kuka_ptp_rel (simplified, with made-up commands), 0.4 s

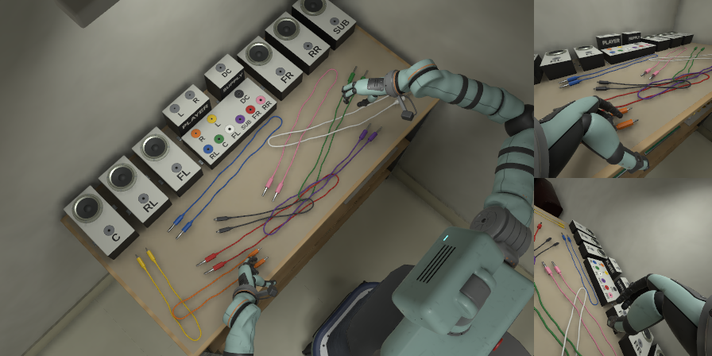R joints 42 82 -10 109 105 -66 23, 560 -314 228, 22 13 -97, 84 48 25, 23, tips 13 22 105, 18 57 105, 4 57 105. L joints 33 61 -31 122 80 -61 74, 456 143 32, -24 -58 -78, -97 16 17, 48, tips 13 2 104, 12 -81 104, 5 -36 62. Torso joints 162. Base. Camera 289 304 1421, 23 -25 -94, -73 -68 0

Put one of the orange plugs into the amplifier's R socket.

R: PTP_REL {A1 0.09, A2 0.14, A3 0.10, A4 0.01, A5 0.18, A6 -0.07, A7 0.03}
L: PTP_REL {A1 1.55, A2 -2.71, A3 -0.48, A4 -3.91, A5 0.12, A6 -0.49, A7 -2.10}
L: GRIP(48.3)
SET_torso({t1 -1.0})
